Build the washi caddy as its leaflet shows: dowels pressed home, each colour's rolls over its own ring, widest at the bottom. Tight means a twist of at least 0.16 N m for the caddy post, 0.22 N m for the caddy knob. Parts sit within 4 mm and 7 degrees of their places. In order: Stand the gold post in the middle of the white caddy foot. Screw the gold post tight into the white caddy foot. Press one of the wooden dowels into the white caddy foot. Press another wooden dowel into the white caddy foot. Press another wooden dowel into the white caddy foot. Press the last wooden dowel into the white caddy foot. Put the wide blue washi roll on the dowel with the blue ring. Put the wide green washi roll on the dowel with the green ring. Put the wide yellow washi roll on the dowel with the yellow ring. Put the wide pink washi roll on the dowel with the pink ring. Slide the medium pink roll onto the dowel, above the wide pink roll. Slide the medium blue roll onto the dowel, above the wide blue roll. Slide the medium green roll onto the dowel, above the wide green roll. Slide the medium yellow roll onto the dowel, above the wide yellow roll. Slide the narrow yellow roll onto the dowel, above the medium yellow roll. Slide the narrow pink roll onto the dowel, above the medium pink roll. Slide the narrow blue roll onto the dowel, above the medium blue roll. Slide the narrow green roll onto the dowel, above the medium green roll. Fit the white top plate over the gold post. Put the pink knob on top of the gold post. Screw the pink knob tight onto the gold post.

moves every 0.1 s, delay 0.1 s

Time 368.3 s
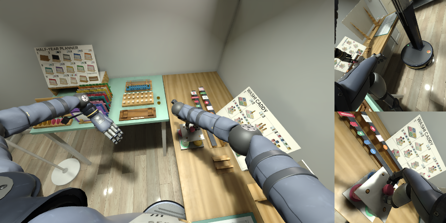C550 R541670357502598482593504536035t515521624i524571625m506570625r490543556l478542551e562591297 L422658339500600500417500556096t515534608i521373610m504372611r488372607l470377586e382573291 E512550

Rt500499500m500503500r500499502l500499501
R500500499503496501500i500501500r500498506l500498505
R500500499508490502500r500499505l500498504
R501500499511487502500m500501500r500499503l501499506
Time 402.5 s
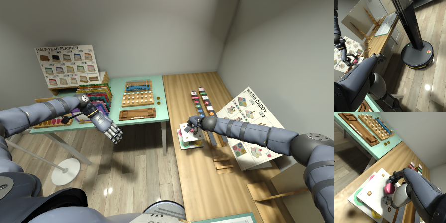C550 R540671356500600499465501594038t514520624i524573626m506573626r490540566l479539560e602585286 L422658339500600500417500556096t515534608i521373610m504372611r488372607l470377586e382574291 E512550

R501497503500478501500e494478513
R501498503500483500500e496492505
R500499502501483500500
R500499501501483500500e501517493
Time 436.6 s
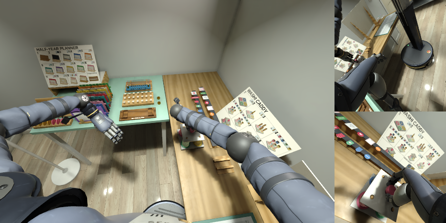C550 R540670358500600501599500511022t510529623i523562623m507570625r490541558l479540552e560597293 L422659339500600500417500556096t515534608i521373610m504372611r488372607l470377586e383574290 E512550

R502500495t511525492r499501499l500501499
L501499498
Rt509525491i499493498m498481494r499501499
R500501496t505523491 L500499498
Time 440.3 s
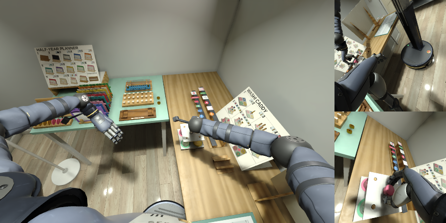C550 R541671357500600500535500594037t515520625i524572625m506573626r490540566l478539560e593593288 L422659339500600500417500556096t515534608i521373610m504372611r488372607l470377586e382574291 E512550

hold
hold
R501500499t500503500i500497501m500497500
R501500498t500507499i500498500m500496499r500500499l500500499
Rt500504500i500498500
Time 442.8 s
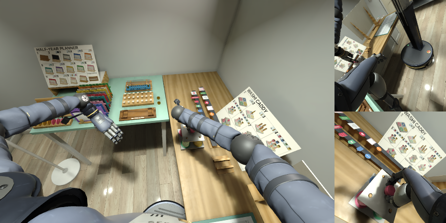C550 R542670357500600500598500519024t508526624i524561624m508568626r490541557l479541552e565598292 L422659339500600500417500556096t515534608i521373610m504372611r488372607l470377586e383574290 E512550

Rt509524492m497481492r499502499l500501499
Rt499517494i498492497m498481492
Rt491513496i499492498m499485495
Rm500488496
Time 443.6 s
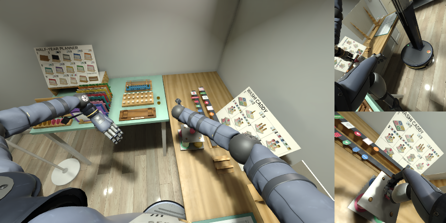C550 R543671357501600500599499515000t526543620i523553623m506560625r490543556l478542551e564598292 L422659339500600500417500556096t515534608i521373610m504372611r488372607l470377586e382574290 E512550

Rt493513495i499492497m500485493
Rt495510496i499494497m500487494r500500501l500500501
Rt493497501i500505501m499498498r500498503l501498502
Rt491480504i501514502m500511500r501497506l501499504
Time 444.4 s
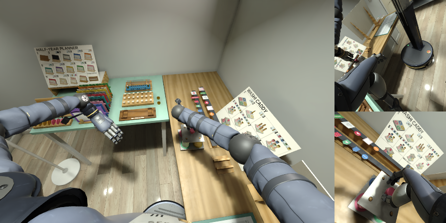C550 R542671357501600500599499515041t517519625i524573626m507576625r490540564l479540556e564598292 L422659339500600500417500556096t515534608i521373610m504372611r488372607l470377586e382574290 E512550

Rt498499500m500499500r500500501
Rt502506500l500500502
hold
Rl500500501
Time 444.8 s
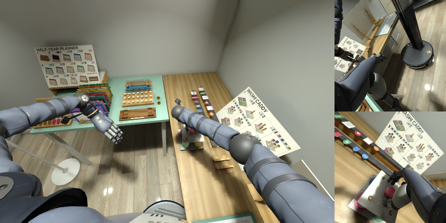C550 R542671357501600500599499516046t514515624i524577625m506576625r490540566l478539558e564598292 L422659339500600500417500556096t515534608i521373610m504372611r488372607l470377586e382574291 E512550

Rt501502500l501500501
hold
hold
hold
R500487498500498501500
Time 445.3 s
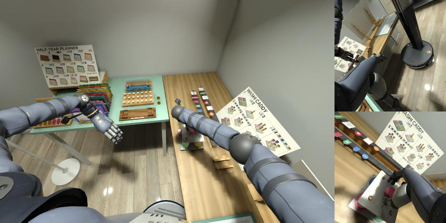C550 R542671357501600500599499516045t515517624i524577625m506576625r490540566l479539559e564598293 L422659339500600500417500556096t515534608i521373610m504372611r488372607l470377586e382574291 E512550

R501474496500495501500
R510464492500489500500
R519458486500482500500
R528457481499478500500e564481490
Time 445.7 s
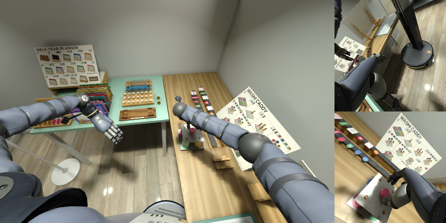C550 R545658355500600501596500528044t515517624i524577625m506576625r490540566l479539559e581595291 L422659339500600500417500556096t515534608i521373610m504372611r488372607l470377586e383574291 E512550

R532458478499477500500e564476485
R534460477499479500500
R535463476499482500500
R531469478500486500500
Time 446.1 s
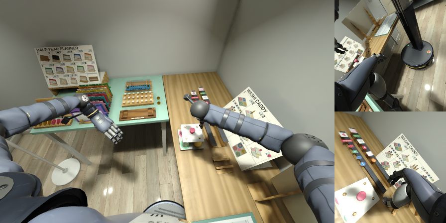C550 R556643347500600500584500555044t515517624i524577625m506576625r490540566l479539559e601587286 L422659339500600500417500556096t515534608i521373610m504372611r488372607l470377586e382574291 E512550

R525475481500491500500
R518484487499495500500
R511491493499497500500
R505496497
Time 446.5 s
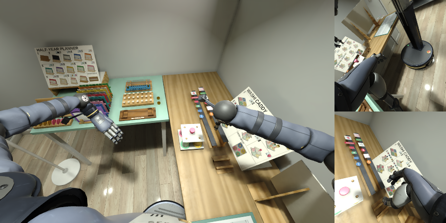C550 R568632339500600500574500567044t515517624i524577625m506576625r490540566l479539559e616581277 L422659339500600500417500556096t515534608i521373610m504372611r488372607l470377586e382574291 E512550

hold
hold
hold
hold
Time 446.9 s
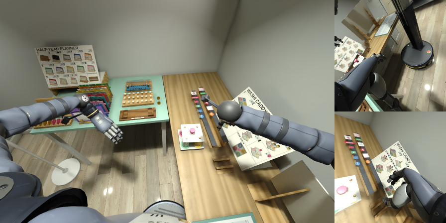C550 R569630338500600500574500568044t515517624i524577625m506576625r490540566l479539559e618580275 L422659339500600500417500556096t515534608i521373610m504372611r488372607l470377586e383574291 E512550

hold
hold
hold
hold
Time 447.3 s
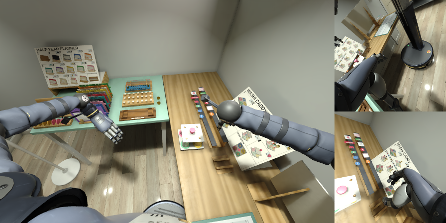C550 R569631338500600500574500568044t515517624i524577625m506576625r490540566l479539559e618580275 L422659339500600500417500556096t515534608i521373610m504372611r488372607l470377586e382574291 E512550

hold
hold
hold
hold
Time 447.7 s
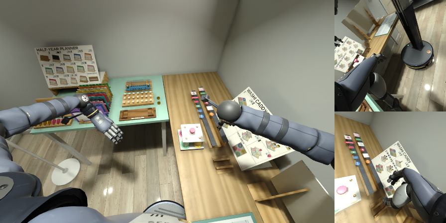C550 R569631338500600500574500568044t515517624i524577625m506576625r490540566l479539559e618580275 L422659339500600500417500556096t515534608i521373610m504372611r488372607l470377586e382574291 E512550

done
